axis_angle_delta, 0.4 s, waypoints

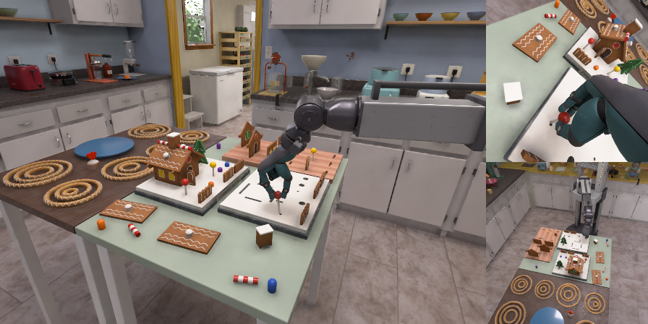R 666 405 75, -22 -10 -97, 91 34 -24, 15, tips 15 31 122, 24 59 122, 6 61 122, -8 28 64, -17 31 57. Base. Camera 272 908 452, 66 -63 -41, -69 -73 1

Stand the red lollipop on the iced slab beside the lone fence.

position: 0.1 -0.5 -0.4; rotation: -0.19 0.98 0.00 1.9; gripper: 0.1; thumb: 0.0 1.2 -0.4; index: -0.2 -0.4 -0.1; middle: 0.0 -0.6 -0.2; ring: 0.0 0.0 -0.1; little: 0.0 0.0 0.1
base: 0.0 0.0 0.0
